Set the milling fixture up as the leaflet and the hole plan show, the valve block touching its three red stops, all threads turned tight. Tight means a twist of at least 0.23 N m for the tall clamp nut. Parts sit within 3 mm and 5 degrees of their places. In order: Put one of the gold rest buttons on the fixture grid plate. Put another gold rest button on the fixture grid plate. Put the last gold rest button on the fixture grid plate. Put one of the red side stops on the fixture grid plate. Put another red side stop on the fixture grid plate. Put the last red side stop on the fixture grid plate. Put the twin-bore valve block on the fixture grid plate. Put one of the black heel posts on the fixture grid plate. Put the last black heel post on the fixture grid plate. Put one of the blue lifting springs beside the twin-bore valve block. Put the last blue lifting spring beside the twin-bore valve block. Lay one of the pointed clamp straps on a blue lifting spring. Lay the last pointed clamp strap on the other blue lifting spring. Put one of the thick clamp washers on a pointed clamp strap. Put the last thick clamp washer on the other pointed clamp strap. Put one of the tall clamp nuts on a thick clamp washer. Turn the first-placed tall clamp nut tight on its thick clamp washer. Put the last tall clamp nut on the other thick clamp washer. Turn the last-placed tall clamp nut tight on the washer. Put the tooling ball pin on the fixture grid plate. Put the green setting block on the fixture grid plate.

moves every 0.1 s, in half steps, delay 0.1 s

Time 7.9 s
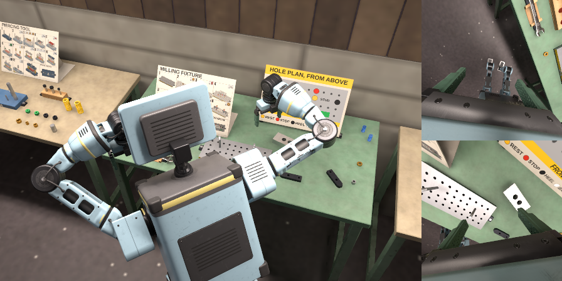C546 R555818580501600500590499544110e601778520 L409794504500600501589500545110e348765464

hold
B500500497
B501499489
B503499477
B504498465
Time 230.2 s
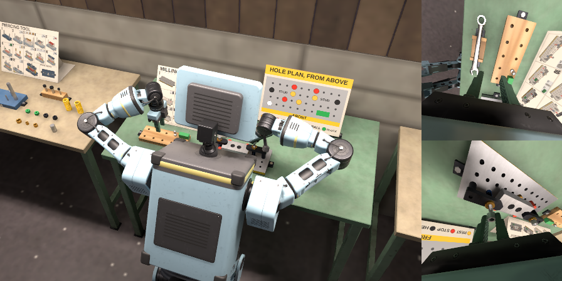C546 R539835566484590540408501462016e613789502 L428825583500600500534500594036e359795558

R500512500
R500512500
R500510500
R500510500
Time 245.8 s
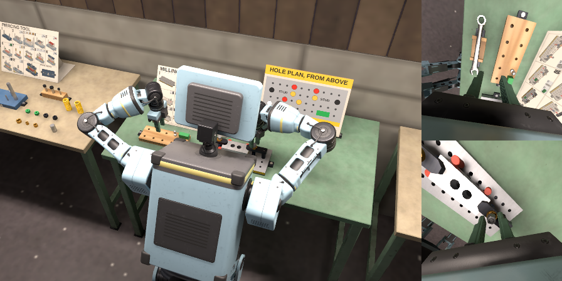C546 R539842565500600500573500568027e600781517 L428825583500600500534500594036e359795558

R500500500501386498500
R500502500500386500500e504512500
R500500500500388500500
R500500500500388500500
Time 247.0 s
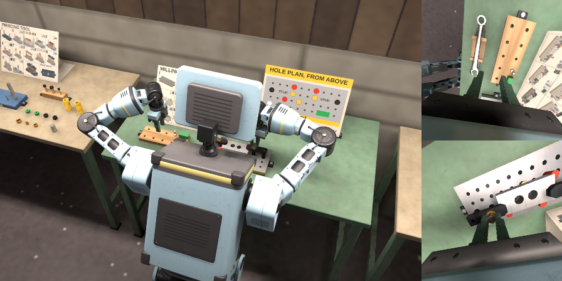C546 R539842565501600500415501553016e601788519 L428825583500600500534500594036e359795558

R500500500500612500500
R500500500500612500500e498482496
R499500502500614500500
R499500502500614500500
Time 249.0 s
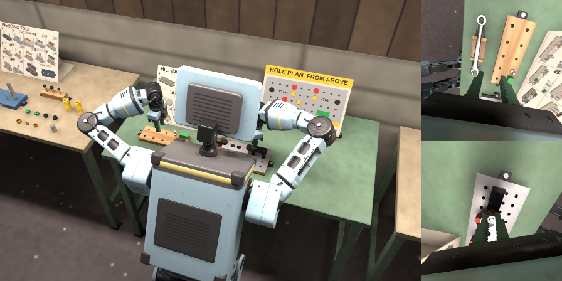C546 R539842565501600500512500401016e596770515 L428825583500600500534500594036e359795558

hold
R502500501500452500511
R502500501500406500500e507518504
R502500501500388500500
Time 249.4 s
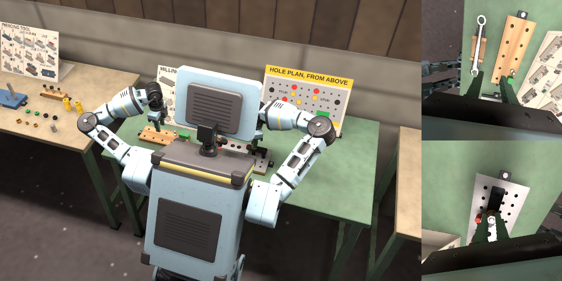C546 R539842565501600500523500403017e596771515 L428825583500600500534500594036e359795558

R500500500500386500500e507520504
R498502499500386500500
R500500500500388500500e507520504
R500500500500388500500
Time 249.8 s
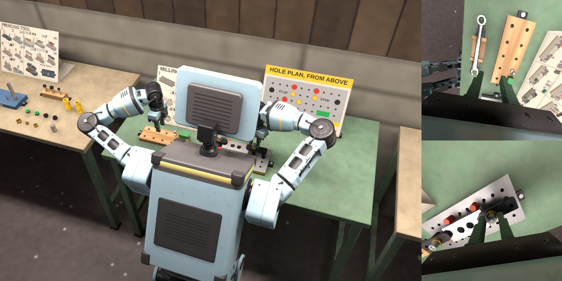C546 R539842565501600500587499452027e598775516 L428825583500600500534500594036e359795558

R500500500500388500500e505518503
R500502500500386500500
R500500500500386500500e502514504
R499500502500388500500
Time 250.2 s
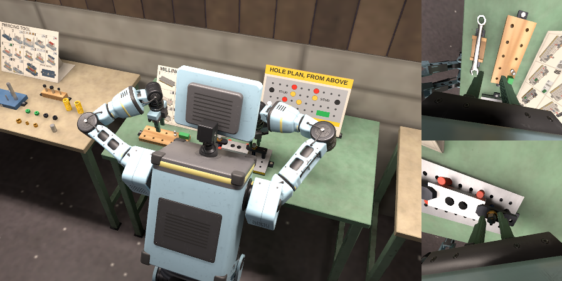C546 R539842565501600500595499533027e600780517 L428825583500600500534500594036e359795558

R500500500501388498500
R500502500500386500500e503514502
R500500500500386500500
R500500500500388500500
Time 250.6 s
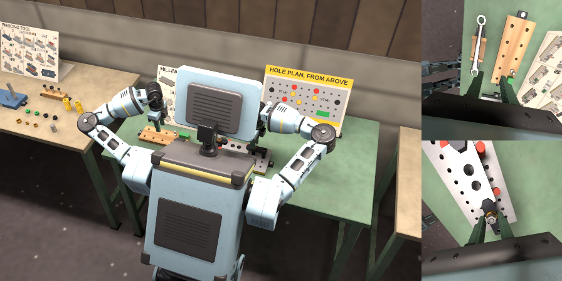C546 R539842565501600500539500592027e600783518 L428825583500600500534500594036e359795558

R500500500500388500500e504512500
R500500500500388500500
R500500500501388498500
R500500500502388501500e501514503
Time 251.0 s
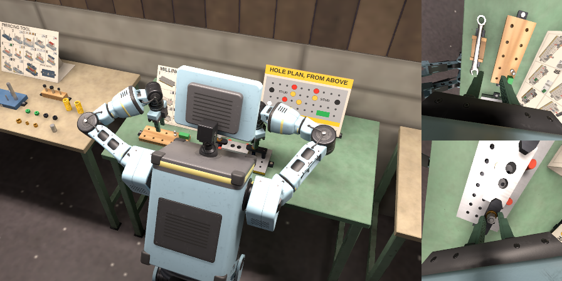C546 R539842565501600500458501591027e601786518 L428825583500600500534500594036e359795558

R500500500500394500500
R500500500500432500500
R500500500500484500473
R500500500500544500500e498490499
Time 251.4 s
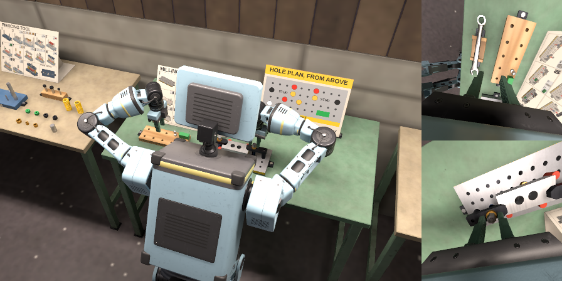C546 R539842565501600500409501542027e601789519 L428825583500600500534500594036e359795558

R500500500500588500500
R500500500500608500500
R500500500500614500500e497484498
R500500500500614500500
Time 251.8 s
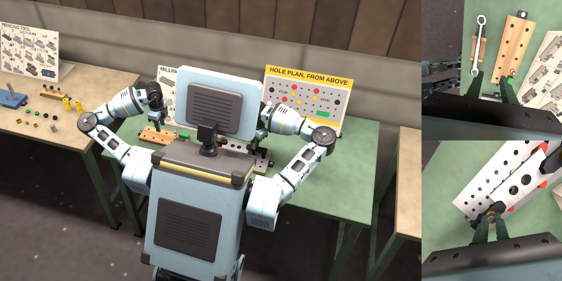C546 R539842565501600500442500582016e601787519 L428825583500600500534500594036e359794558

R499500502500612500500
R499500502500612500500e497484498
R499500502500614500500
R499500502500614500500e495478497
